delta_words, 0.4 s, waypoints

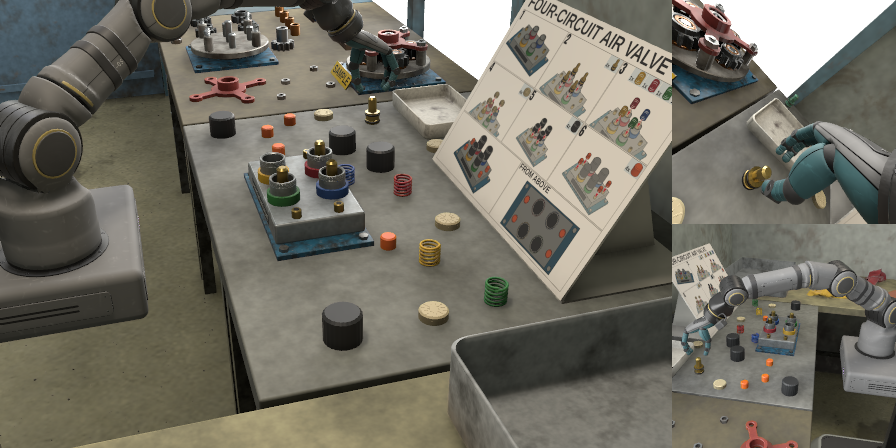R 56 489 1391, 0 100 0, 96 0 27, 35, tips 13 16 104, 20 64 105, 6 63 105. Base. Camera 562, -1 49 87, 100 2 0

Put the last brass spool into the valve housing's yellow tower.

R right 1 down 19 close 14t500506500i500491500m499491500 B500500500
